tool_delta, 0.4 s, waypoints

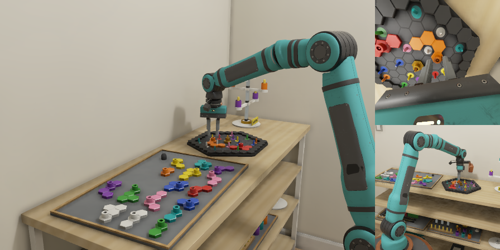R 114 456 1547, 0 100 0, -98 0 18, 25. Camera 511, 0 26 97, 100 0 0

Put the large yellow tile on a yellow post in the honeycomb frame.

R565502474500500480510
